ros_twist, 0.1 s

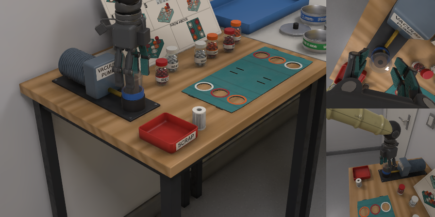R 934 48 98, 0 -1 -100, 39 -92 1, 70. Camera -9 778 697, 65 -57 -51, -67 -74 -3

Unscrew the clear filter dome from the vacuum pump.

twist: {linear: {x: 0.005, y: 0.002, z: -0.074}, angular: {x: 0.00, y: 0.00, z: 0.00}}
gripper: {position: 0.070}
